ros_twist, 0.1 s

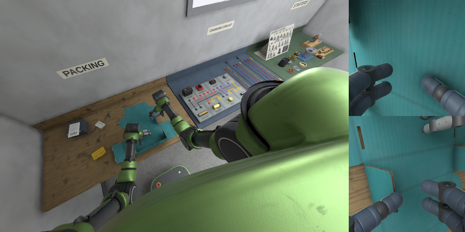R 570 -108 94, 1 57 -82, 1 82 57, 20, tips 0 -13 142, 12 24 146, -12 24 147. L 486 8 32, 9 -49 -87, 6 87 -49, 33, tips 0 26 146, 12 -24 147, -12 -24 147. Base. Camera 88 -32 920, 44 -24 -87, -48 -88 0

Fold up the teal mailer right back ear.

right_twist: {linear: {x: -0.010, y: 0.082, z: -0.046}, angular: {x: 0.00, y: 0.00, z: 0.00}}
right_gripper: {position: 0.034}
right_thumb: {thumb_x: 0.000, thumb_y: -0.020, thumb_z: 0.001}
right_index: {index_x: 0.000, index_y: 0.000, index_z: 0.000}
right_middle: {middle_x: 0.000, middle_y: 0.000, middle_z: 0.000}
left_twist: {linear: {x: 0.000, y: 0.000, z: 0.000}, angular: {x: 0.00, y: 0.00, z: 0.00}}
left_gripper: {position: 0.053}
left_thumb: {thumb_x: 0.000, thumb_y: 0.000, thumb_z: 0.000}
left_index: {index_x: 0.000, index_y: 0.000, index_z: 0.000}
left_middle: {middle_x: 0.000, middle_y: 0.000, middle_z: 0.000}
cmd_vel: {linear: {x: 0.000, y: 0.000}, angular: {z: 0.00}}
